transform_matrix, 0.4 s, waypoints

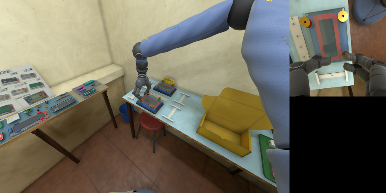R 741 100 77, -1 0 -100, -74 67 0, 32, tips 0 -28 158, 15 26 160, -15 27 160. Base. Camera 141 8 580, 76 9 -64, 12 -99 0
matrix: -0.668 -0.745 -0.008 0.741 -0.745 0.668 -0.003 0.100 0.008 0.004 -1.000 0.077; gripper: 0.032; thumb: 0.000 -0.028 0.158; index: 0.015 0.026 0.160; middle: -0.015 0.027 0.160
base: 0.000 0.000 0.000

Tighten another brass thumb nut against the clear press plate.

matrix: 0.055 -0.998 -0.003 0.757 -0.998 -0.055 -0.004 0.090 0.004 0.003 -1.000 0.078; gripper: 0.033; middle: -0.015 0.026 0.160
base: 0.000 0.000 -0.001
